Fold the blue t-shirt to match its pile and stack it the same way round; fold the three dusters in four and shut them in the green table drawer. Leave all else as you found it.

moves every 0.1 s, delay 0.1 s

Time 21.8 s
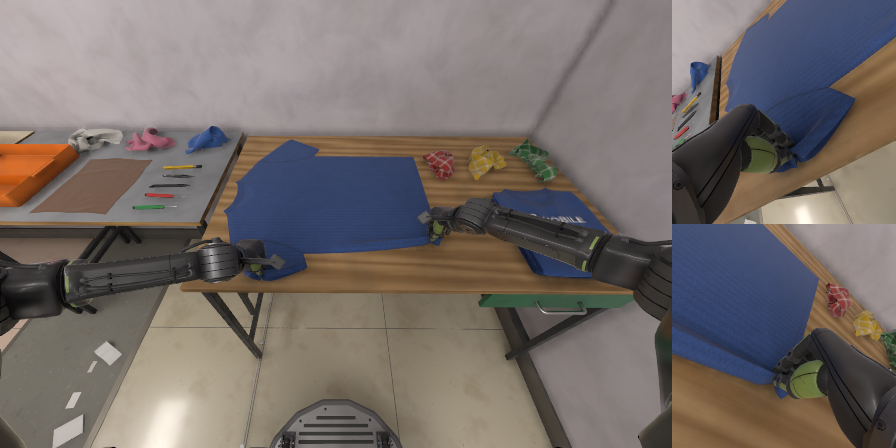C549 R573650369500600500501500600000t515539625i522551626m502549624r487547621l472549609e613572286 L453649340500600500500500400000t513456624i523448626m502448626r488453622l473451609e387575281 E500548

R500497478 L500497478
R500498478 L499498478
R499499479 L500499479
R499499478 L500499478
R500499478 L500499478e496499494
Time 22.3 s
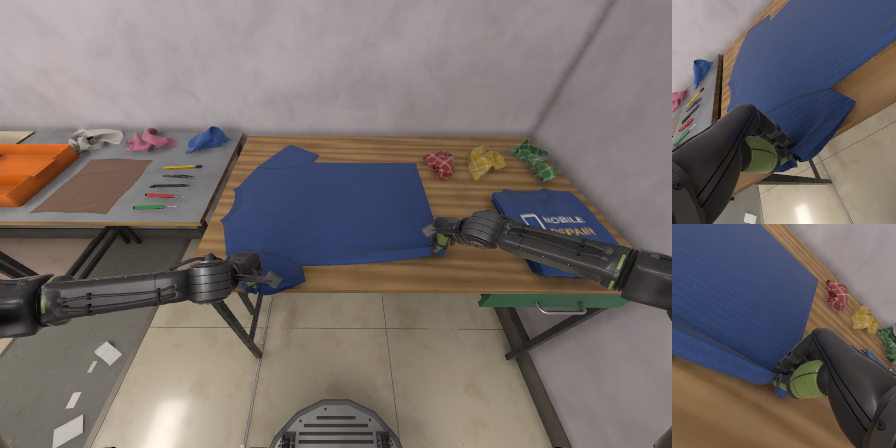C549 R573649359500600500501500600000t515539625i522551626m502549624r487547621l472549609e619572279 L453648329500600500500500400000t513456624i523448626m502448626r488453622l473451609e384575276 E500548

R500499477 L499499478e496498494
R500499477 L500499477
R499499477 L500499476499500500500
R499499476 L500499476
R500499475 L500500476
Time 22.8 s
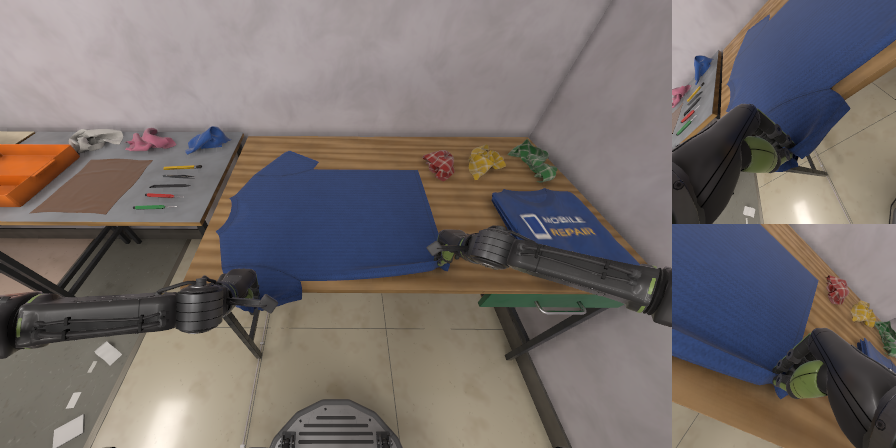C549 R573649347500600500501500600000t515540625i522551626m502549624r487547621l472549609e624571272 L453647317500600499500499400000t513456624i523448626m502447626r488453622l473451609e381575272 E500548

R500499475e507495489 L500500475
R499500475 L500499474
R499499475 L500499474
R500499478 L500499479
R500499484 L500499484e499500497
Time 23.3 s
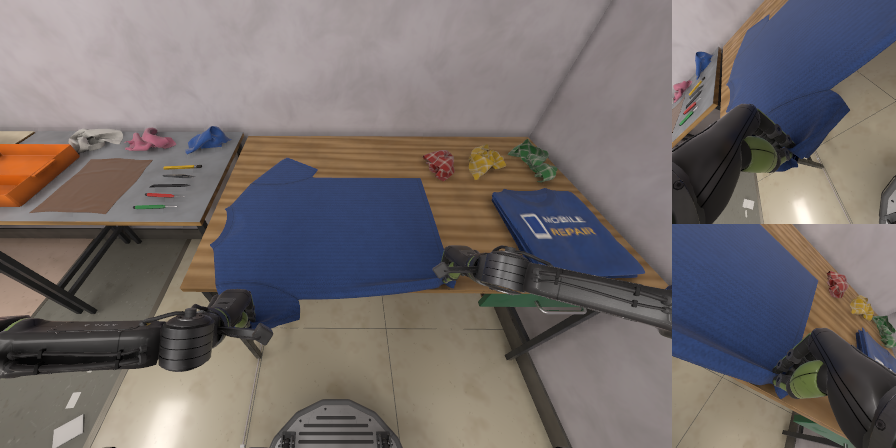C549 R572649334500600500501500600000t515540625i522551626m502549624r487547621l472549609e628569265 L453647304500600499500499400000t513455624i523448626m502447626r488453622l473451609e379577267 E500548

R500499492 L500499492
hold
hold
hold
hold
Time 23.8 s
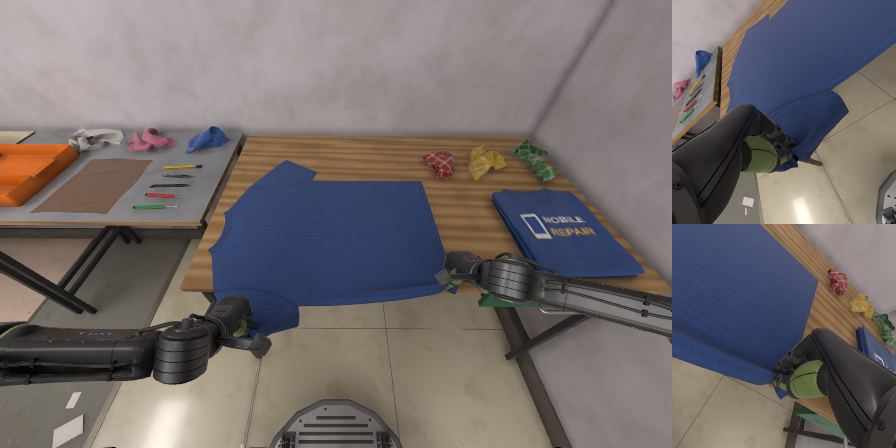C549 R573649331500600500501500600000t515540625i522551626m502549624r487547621l472549609e629569263 L453647302500600499500499400000t513455624i523448626m502447626r488453622l473451609e379577266 E500548

L500500498
hold
hold
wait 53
R500498500 L500495503
R500497502 L500490507
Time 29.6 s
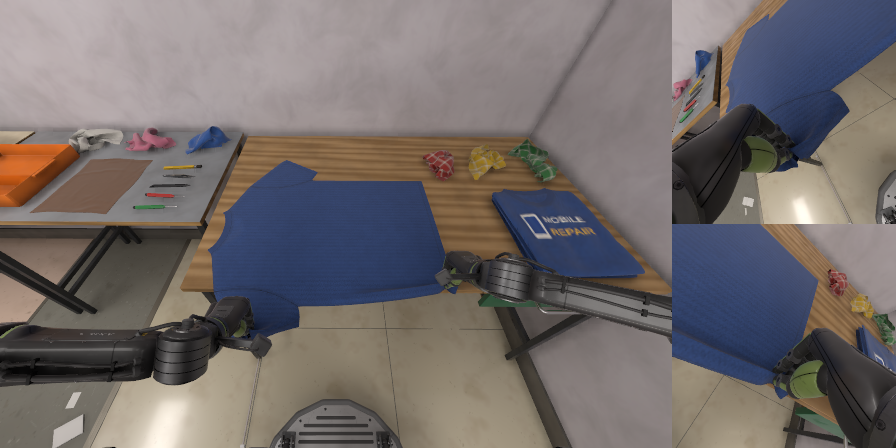C549 R573649331500600500501500600000t515540625i522551626m502549624r487547621l472549609e629569263 L453647302500600499500499400000t513455624i523448626m502447626r488453622l473451609e379577266 E500548

R500496504 L500485513
R500495506 L499482516
R499494507 L499481519
R499494507 L500481519
R500494506499500500500 L500482520
